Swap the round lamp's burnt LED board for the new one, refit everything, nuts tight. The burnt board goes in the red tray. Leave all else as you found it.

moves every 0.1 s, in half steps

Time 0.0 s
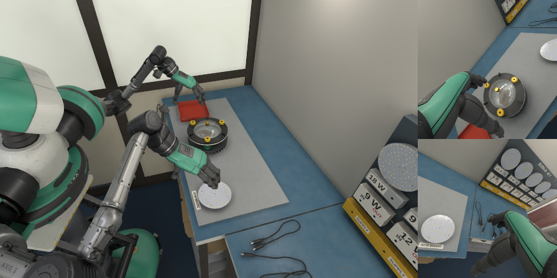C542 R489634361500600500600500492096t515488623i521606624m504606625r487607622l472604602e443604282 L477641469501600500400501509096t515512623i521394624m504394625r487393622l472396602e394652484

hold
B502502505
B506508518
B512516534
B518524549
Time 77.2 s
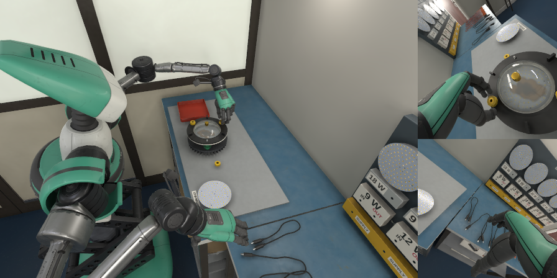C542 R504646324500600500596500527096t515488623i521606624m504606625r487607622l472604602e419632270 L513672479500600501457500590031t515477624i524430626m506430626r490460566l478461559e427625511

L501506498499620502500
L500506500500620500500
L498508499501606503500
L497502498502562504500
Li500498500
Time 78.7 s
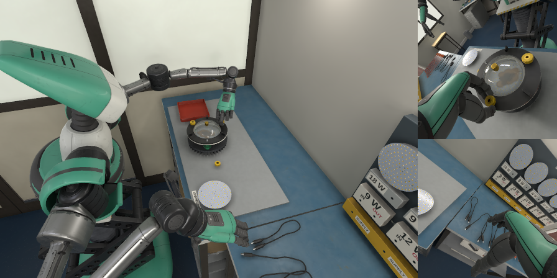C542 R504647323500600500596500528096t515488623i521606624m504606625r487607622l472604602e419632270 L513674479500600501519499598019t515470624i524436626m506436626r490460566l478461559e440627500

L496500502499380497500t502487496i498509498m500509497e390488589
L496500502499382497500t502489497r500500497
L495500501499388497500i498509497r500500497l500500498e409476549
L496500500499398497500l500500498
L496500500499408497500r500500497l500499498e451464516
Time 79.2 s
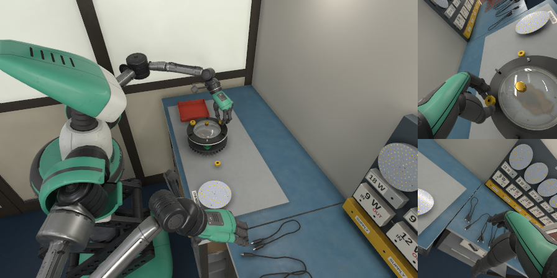C542 R504646323500600500596500527096t515488623i521606624m504606625r487607622l472604602e418632269 L513674479500600501425499566017t515469624i524437625m506436626r490460561l479461555e416622516

L496500500499414497500
L496500500500414500500r500499497l500499498
L496500500500414500500
L497500498503410499500e516490493
L497500498503404499500r499499498l500499498
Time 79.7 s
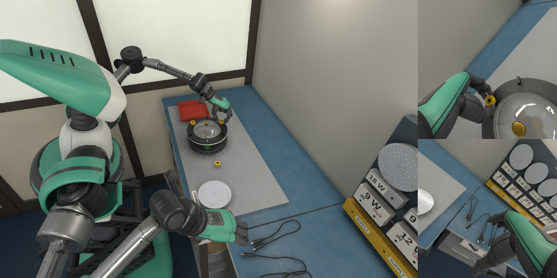C542 R504647323500600500596500527096t515488623i521606624m504606625r487607622l472604602e418632270 L513674478500600500400500492017t515468624i524436625m506436626r490459558l479459553e413615516

L499500497500396500500e556476468
L499498497501388498500
L501498498503382499500r500498499e587474438
L502498497502380501500
L502498497502380501500e586496425
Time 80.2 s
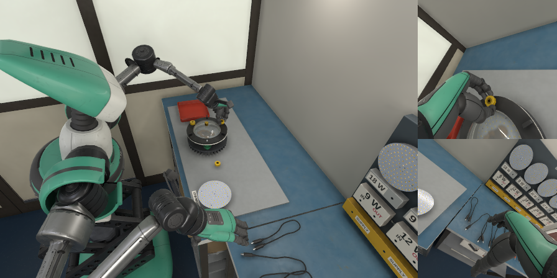C542 R504646324500600500596500528096t515488623i521606624m504606625r487607622l472604602e419632270 L513674478500600499456499410017t515469624i524437625m506437626r490457556l478458551e432610503

L504498498503380499500
L504498498502380501500e575510416
L503498499502382501500e561504415
L503498499503382499500e555508414
L502498501503384499500e545520422
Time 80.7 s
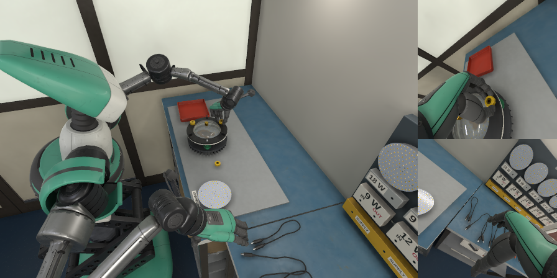C542 R504646323500600500596500528096t515488623i521606624m504606625r487607622l472604602e419632270 L513674479500600500560500420017t515470624i524438625m506437626r490457556l478458551e450612482

L500498500500396500500e534518430
L500496500500438500500
L503496499501478498500t501487496i499507498m500507497
hold
hold
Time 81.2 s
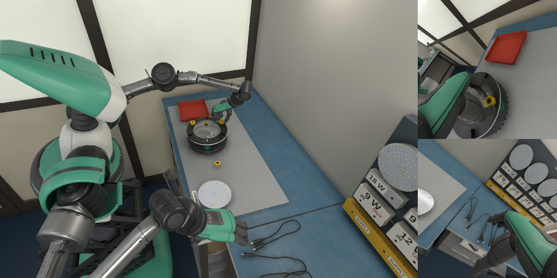C542 R504646324500600500596500527096t515488623i521606624m504606625r487607622l472604602e419632270 L513674479500600500591500458017t514469624i524438625m506437626r490457556l478458551e455615473

L500494500t501491498i499505499m500506498
L500492500500508500500t500498500i500502500m500502500
L502490501500550500500t500501500i500499500m500499500e486462513
L501488503500594500500t500501500e464434530
L499488502500614500500t500502500i500498500m500499499e454428543
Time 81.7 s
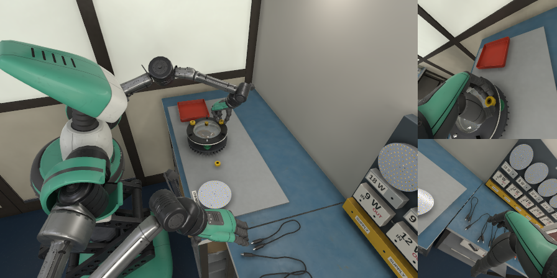C542 R504647323500600500596500528096t515488623i521606624m504606625r487607622l472604602e419632270 L514673479500600500570500429021t514471624i524436625m506434627r490457556l478458551e451608477

L497492501499618502500t500502500i500497500m500499499e446436549
L497502501499620502500t500505500i500495500m500495500r500501502l500501501e439468573
L498502499499618502500t501504500m500496500r500504503l501503503e433502595
L498498499500618500500i499497500r500501505l501502505
L497500501500618500500r500501504
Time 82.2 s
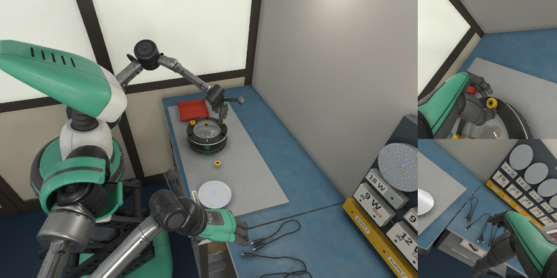C542 R505646324500600500596500528096t515488623i521606624m504606625r487607622l472604602e419632270 L514672479500600500468500405030t515475624i524431625m506430626r490460559l479461554e434601497

L497500498499618502500r500499505l500500502e419534583
L499502497499618502500l500500502
L499504502499610502500r500500503
L499502502497602501500r500500502l500500502e441534542
L499500502497596501500
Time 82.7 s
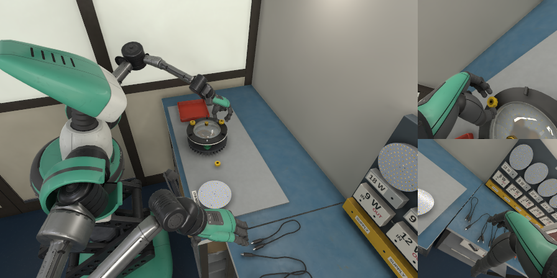C542 R504646324500600500596500528096t515488623i521606624m504606625r487607622l472604602e419632270 L513672479499600501402499481030t515476624i523431626m506430626r490459565l478461557e415610514

L499500502497590501500r500501501l500500502
L501504503497586501500r500501501
L502504501497586501500l501500501e510548506
L500502500497588501500
L499502502499594502500
